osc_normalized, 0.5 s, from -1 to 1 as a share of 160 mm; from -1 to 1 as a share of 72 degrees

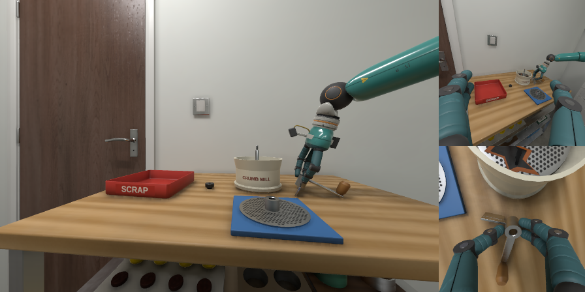R 470 -454 50, 29 14 -95, 74 -66 13, 24, tips 0 -21 144, 12 20 146, -12 22 147. L 440 179 318, 48 -87 -7, -87 -49 8, 126, tips 0 75 145, 12 -74 147, -12 -74 147. Base. Head -25 0. Camera 179 -38 141, 91 -42 0, -42 -91 0

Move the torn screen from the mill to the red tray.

[0.104, 0.112, 0.481, 0.020, -0.004, -0.224, 0.38, 0.000, -0.024, 0.003, 0.000, 0.023, 0.000, 0.000, 0.015, 0.000, 0.000, 0.000, 0.000, 0.000, 0.000, 0.000, -1.00, 0.000, 0.000, 0.000, 0.000, 0.000, 0.000, 0.000, 0.000, 0.000, 0.000, 0.000, 0.000, 0.000, 0.000]
